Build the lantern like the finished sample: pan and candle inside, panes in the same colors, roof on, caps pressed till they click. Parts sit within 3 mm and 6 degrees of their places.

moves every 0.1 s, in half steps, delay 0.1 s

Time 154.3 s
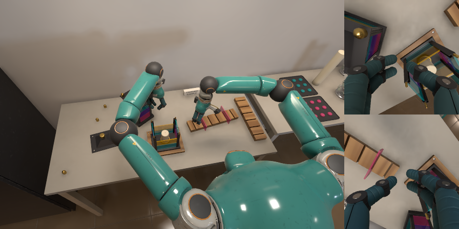C554 R542694389499600500442500418015t500484645i512516646m488516647e618637385 L488689402500600500589500454014t500516645i512484646m488485646e465637331

R585540552501532498500 L592542520501462498500
R585540552499532497500 L592540520501464498500
R585540552498532499500 L592542520500464500500
R585540552500532500500 L592540520502462501500
R587540550500532500500 L593540519502462501500
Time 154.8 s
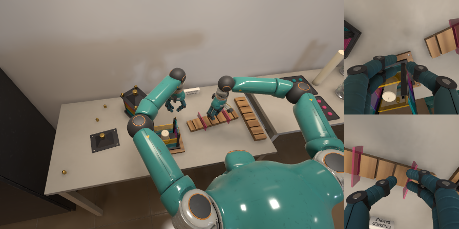C554 R566704403499600500420500440015t500484645i512516646m488516647e639642386 L513700407500600500599500486014t500516645i512484646m488485646e477643341

R582538550501532498500 L593540519500464500500
R575536545499530497500 L592542520500464500500
R559528537498524499500 L589540521503466499500
R541520525500516500500 L582536518503468499500
R521508512 L563528513500474500500
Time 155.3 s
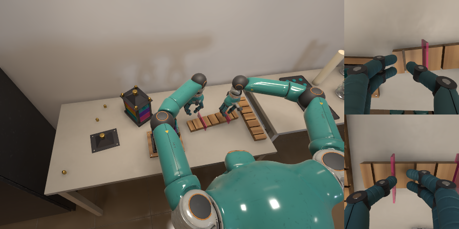C554 R586714415500600500407500464015t500484645i512516646m488516647e654646383 L538711412500600500598500520014t500516645i512484646m488485646e497649350

R507502504 L545520508500482500500
L521510504
L506502502
hold
hold
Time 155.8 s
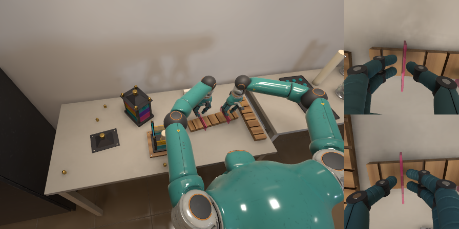C554 R589715417500600500406500466015t500484645i512516646m488516647e655647383 L549715414500600500594500533014t500516645i512484646m488485646e508651352

L507518497
L511534495
L508542496
L503536499
L500524500
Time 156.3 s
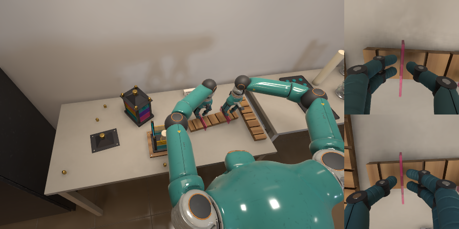C554 R589715417500600500406500466015t500484645i512516646m488516647e655647383 L550721413500600500594500533014t500516645i512484646m488485646e509654352

hold
hold
hold
Lt500496500i500504500m500504500
hold
L499500497t500496500i500504500m500505500
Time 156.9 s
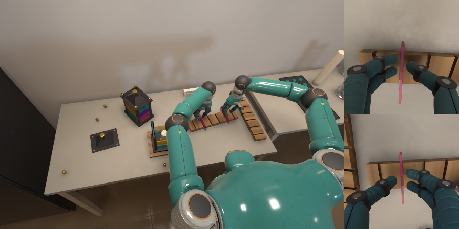C554 R589715417500600500406500466015t500484645i512516646m488516647e655647383 L550724413500600500594500533013t500516645i512485646m488485646e509656351

Lt500496500i500504500m500505500
Lt500496500i500504500m500505500
L500498500t500496500i500504500m500505500
L497480501500498500500t500501500i500505500m500500499
L492462502500494500500t500495498i500504499m500505498
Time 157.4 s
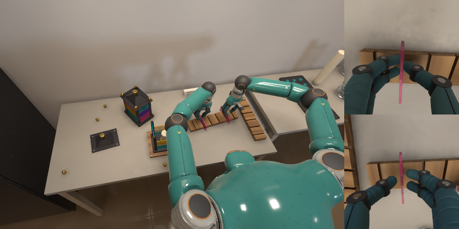C554 R589715417500600500406500466015t500484645i512516646m488516647e655647383 L550724413500600500594500533003t500510646i512490647m488491647e509656351

L470454502502482501500t500483491i500511494m500513493
L448458502502472501500t500473484i500518490m500521490
L435462505502464501500t500471482i500520488m500522488
L435462505501462503500t500473483i500520489
L433460503501462503500
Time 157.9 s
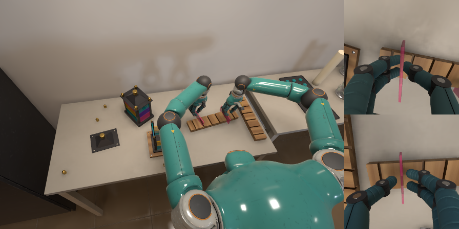C554 R589715417500600500406500466015t500484645i512516646m488516647e655647383 L540713414499600501586500550000t500508644i512493646m488493646e500650350

L434460502501464503500
L435460500501464503500
L436460498502462501500
L438460492502462501500
L441462485501462503500
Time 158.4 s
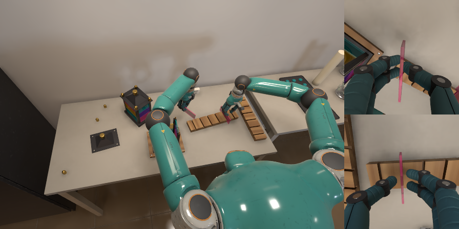C554 R589715417500600500406500466015t500484645i512516646m488516647e655647383 L523703415497600501564501577000t500508644i512493646m488493646e490644347

L448462477501464503500
L451460470501464503500
L453460462501462503500
L455460456501462503500
L458460451501462503500
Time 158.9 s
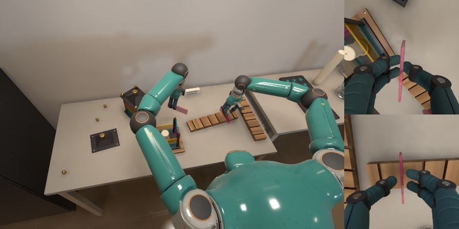C554 R589715417500600500406500466015t500484645i512516646m488516647e655647383 L508692408494600501533501594000t500508644i512493646m488493646e477638341

L461460447499462502500
L459462446500462500500
L459462446502464501500
L462464448501464503500
L466470453499466502500
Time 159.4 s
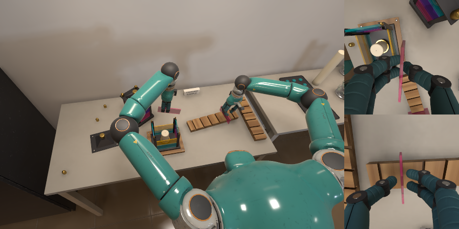C554 R589715417500600500406500466015t500484645i512516646m488516647e655647383 L497682394492600500499500600000t500508644i512493646m488493646e463632330

L476496467499476502500
L486520481499488502500
L496520492
hold
hold
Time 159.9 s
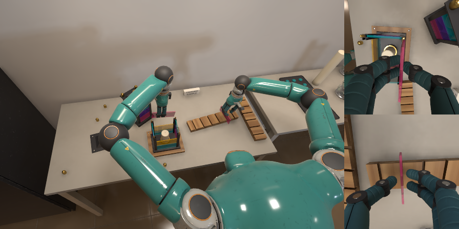C554 R589715417500600500406500466015t500484645i512516646m488516647e655647383 L491681386491600498480500598000t500508644i512493646m488493646e458631324

hold
L499506502499500494500
L498510503495498489500
L498512503493498488500
L501512503495500489500
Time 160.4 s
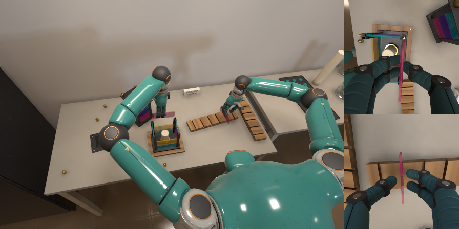C554 R589715417500600500406500466015t500484645i512516646m488516647e655647383 L491682387496600495480504598000t500508644i512493646m488493646e458633324

L501520503
L502526501499500497500
L500522500
L500514500
L502510501
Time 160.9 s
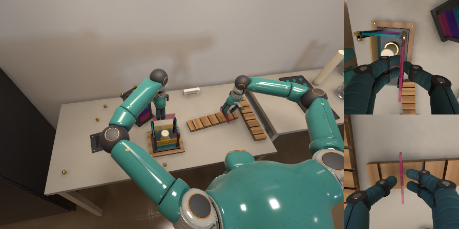C554 R589715417500600500406500466015t500484645i512516646m488516647e655647383 L491687387500600494480506598000t500508644i512493646m488493646e457636324

L503510499
L503508499502500497500
L502508501502500494500
L502508501500500493500
L500508500501502491500
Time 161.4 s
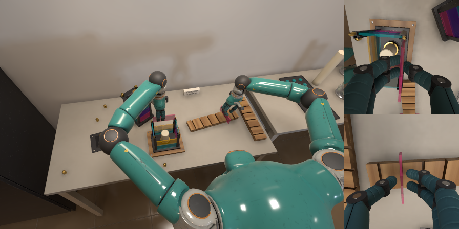C554 R589715417500600500406500466015t500484645i512516646m488516647e655647383 L491690387502600494480506598000t500508644i512493646m488493646e457637323

L500510500503502492500
L500512500502500494500
R500500500 L500508500
hold
hold
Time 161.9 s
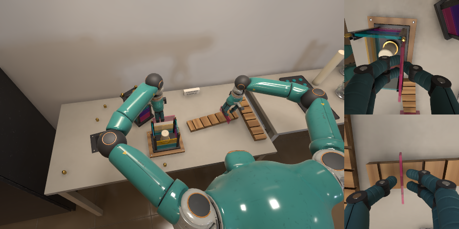C554 R589715417500600500406500466015t500484645i512516646m488516647e655647383 L490692387507600495481506598000t500508644i512493646m488493646e455639322

R500518500500502500500 L502514501
R501536498 L502528501
R501544498 L502534501
R500536500 L502530501
R500522500 L502524501
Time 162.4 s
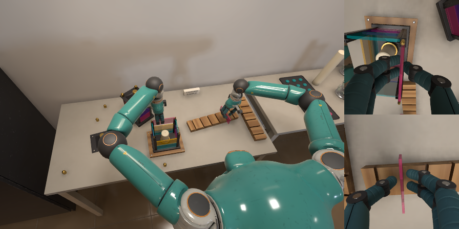C554 R589722417500600500406500467015t500484645i512516646m488516647e655650383 L491697387507600495481506598000t500508644i512493646m488493646e455641322

R500508500 L502518501
L502508501
hold
hold
Rt500504500i500496500m500495500 Lt500480489i500516492m500517492
R500498500 Lt500493497i500506498m500506498
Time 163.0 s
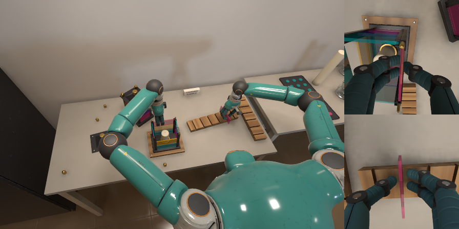C554 R589724416500600500406500467015t500484645i512516646m488516647e654651383 L491700387507600495481506598000t500508644i512493646m488493646e455643322

Rt500505500i500496500m500494500 Lt500501500i500499500m500499500
Rt500505500i500495500m500494500 L502498501t500502500i500498500m500498500
R500498500t500505500m500494500 L503482499501502498500t500503500i500497500m500497500
R500494500t500505500i500495500m500494499 L501464498501506498500t500504500i500496500m500496500
R500478500t500499500i500495500m500499499 L502462494502516501500t500513500i500487500m500487500
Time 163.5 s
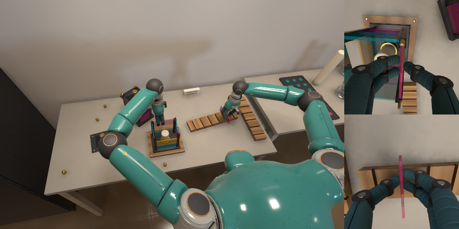C554 R589724416500600500406500467002t500490646i512510647m488509648e655651383 L491698387508600496482506598005t500512645i512490646m488490646e455642322

R500460500t500506497i500496498m500494497 L507472490502526501500t500513500i500486500m500486500
R500438500t500518491i500488494m500485493 L509478489502534501500
R500426500t500528483i500482489m500478488 L509480489502536501500t500505500
R500434500t500529481i500479488m500476487 L508480488503536502500
R500454500t500528482 L508480488503536502500
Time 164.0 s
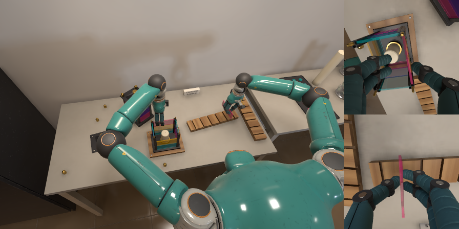C554 R589709417500600500406500467000t500492645i512508646m488507647e656645383 L493691384505600496509504600033t500525645i512476646m488476646e455639321

R500476500 L508480488502536501500
L509480489502534501500
L509480489502534501500e499484497
L509480489502536501500
L509480489502536501500
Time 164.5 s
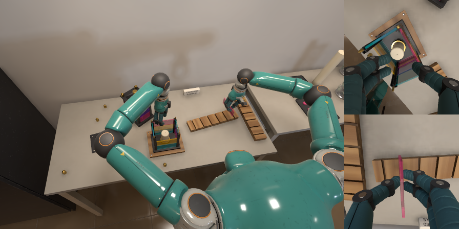C554 R589705416500600500406500467000t500492645i512508646m488507647e656642383 L495685381503600497541502591034t500526645i512475646m488475646e454636320

L509480489503536499500
L508480488503536499500
L508480488502534501500
L509480489503534502500
L508482491502530501500
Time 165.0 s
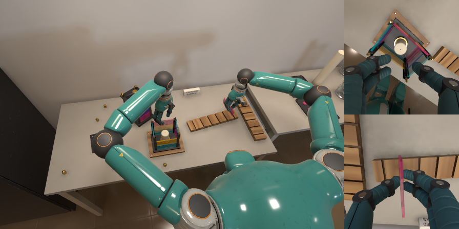C554 R589705416500600500406500467000t500492645i512508646m488507647e656642383 L497680378501600499569500573034t500526645i512475646m488475646e454633319

L506488492502524501500
L503492495500516500500
L501496498500508500500
hold
hold
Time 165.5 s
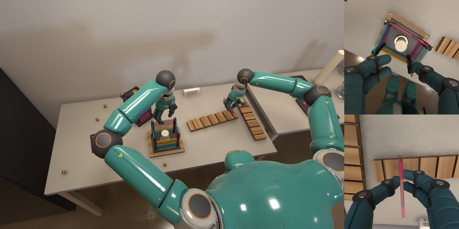C554 R589705416500600500406500467000t500492645i512508646m488507647e656642383 L498677377500600500580500561034t500526645i512475646m488475646e453632318

R485494490500492500500 L481506499
R467486478499482502500 L460514499
R447478467497474501500 L435524500500496500500
R433472460498468499500 L418532501
R426468456498464499500 L408536501500496500500
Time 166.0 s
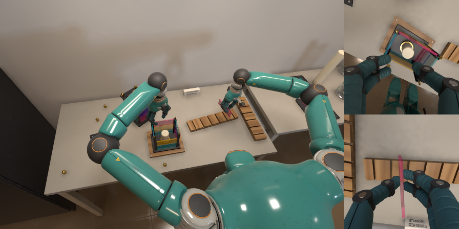C554 R581702411500600499411499454000t500492645i512508646m488507647e652641384 L488681377500600500579500562034t500526645i512475646m488475646e451633314

R426470453496462499500 L405536502500496500500
R426470453496462499500 L405536499500496500500
R425468455497462501500 L405536499502494501500
R425468455497464501500 L403536501
R426470453497464501500 L405534502500496500500
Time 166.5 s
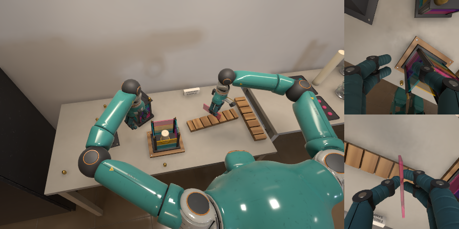C554 R561693399502600496433498426000t500492645i512508646m488507647e635638386 L463690378501600500576499565034t500526645i512475646m488475646e446637305

R426470453498462499500 L405536502500496500500
R427468454498462499500 L406536500501496503500
R425468455497464501500 L405536499501496503500
R426470456497464501500 L405534499500494500500
R426470453497464501500 L405534502500494500500
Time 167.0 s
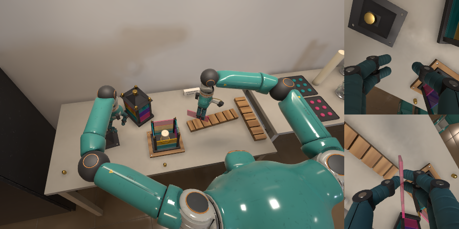C554 R541685387504600495461497408000t500492645i512508646m488507647e615634384 L437700378500600500573500568034t500526645i512475646m488475646e444642303

R426468453497462501500 L407536503
R425470455497462501500 L412538502501496503500
R425470455497464501500 L422538501
R426470453497464501500 L450538500501496503500
R427472454500464500500 L478536500
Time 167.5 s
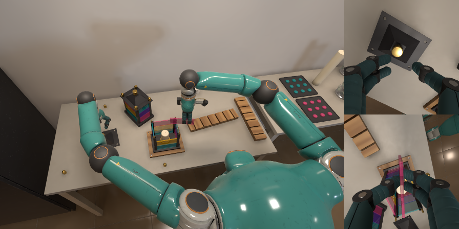C554 R520677374506600494495494400000t500492645i512508646m488507647e593629375 L414710379501600500571500571034t500526645i512475646m488475646e449647312

R430492458500466500500 L493522500
R434514466499470502500
R457530481499482502500
R479536496500492500500
R493526503500498500500 L502500501
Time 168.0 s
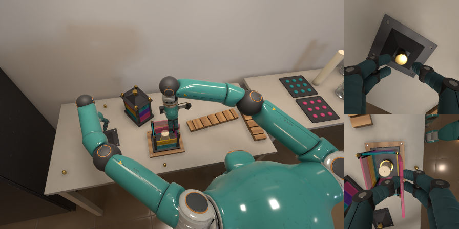C554 R505678366508600494520493402000t500492645i512508646m488507647e574629360 L413714379500600500570500571034t500526645i512475646m488475646e450650314

hold
hold
hold
R502510501 L502518501
R502520501 L502536501
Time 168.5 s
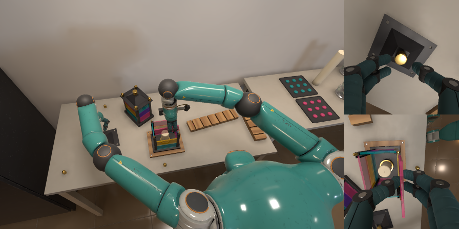C554 R504681366508600494520493402000t500492645i512508646m488507647e573631360 L413715379500600500570500571034t500526645i512475646m488475646e450650314

R502526501 L502542501
R500522500 L502536501
R500518500 L500522500
R498514499
R498510499
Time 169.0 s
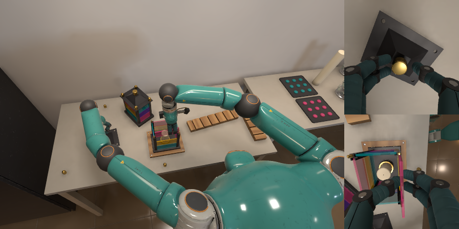C554 R505687366508600494520493402000t500492645i512508646m488507647e574634361 L413723379500600500570500571034t500526645i512475646m488475646e451654316

R498508499501500503500
R498506499499500504500
R500506500498500506500
R502508501498500506500
R503508502498500506500
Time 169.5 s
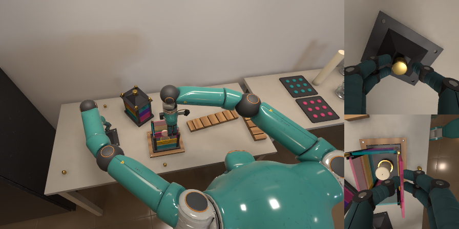C554 R504689366505600494521493402000t500492645i512508646m488507647e575635362 L413723379500600500570500571034t500526645i512475646m488475646e452654316

R504510501498500506500
R504512501498500506500
R504508501499500504500t500527484i500478488
hold
R500500500
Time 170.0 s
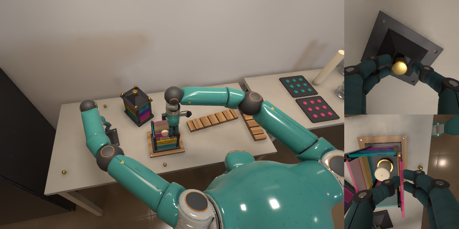C554 R505691366500600493521493402000t500492645i512508646m488507647e580637367 L413723379500600500570500571034t500526645i512475646m488475646e451654316

hold
R500502500 Lt500497500i500503500m500504500
R500514500 Lt500493500i500507500m500507500
R500528500 Lt500493499i500505499m500505499
R500534500 Lt500499500i500501500m500502500
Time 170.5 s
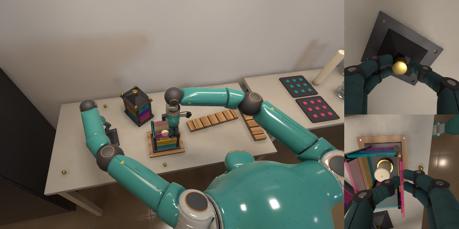C554 R505693366500600493521493402000t500492645i512508646m488507647e580638367 L413723379500600500570500571025t500522645i512479646m488479646e451654316

R500532500 L500500500501500498500t500497501i500504501m500504501
R500526500 Li500503501m500504501
R500518500 Lt500496500m500499500
Lt500495498i500504499m500505498
R500502500 Lt500490495i500508497m500510496
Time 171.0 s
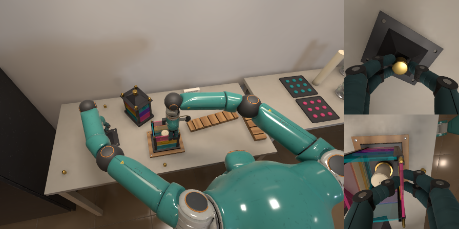C554 R505700366500600493521493402000t500492645i512508646m488507647e580642367 L413723379501600501570499571020t500518646i512482647m488481647e451654316

Lt500491496
L500496500t500490496i500508497
L500478500t500489496i500509497m500510497
L500458500t500488495
L501434498t500486494i500511496m500512496
L501422498t500484493i500512495m500514495
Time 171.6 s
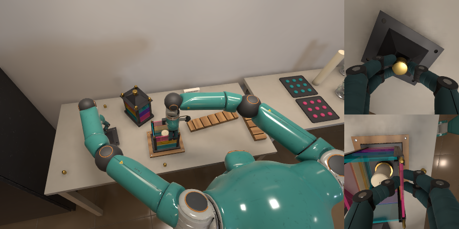C554 R505700367500600493521493402000t500492645i512508646m488507647e580642367 L413719379500600500570499571017t500517645i512483646m488483646e451652315

L500430500t500483493i500514495m500515495
L500452500
L500476500
Li500513495
hold
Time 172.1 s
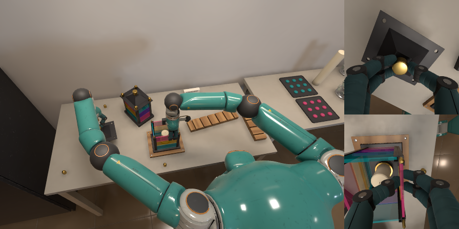C554 R505700366500600493521493402000t500492645i512508646m488507647e580642367 L413704379500600501570499571016t500516645i512484646m488483647e449645313

Lt500485494i500512496m500513495
R500500500t500521488i500483491m500482491 L500494500i500511496
Rt500507497i500494498m500493498 L503478499
Rt500499500i500501500m500501500 L507458497500502500500t500486494m500512495
Rt500498500i500502500m500502500 L521436494500504500500
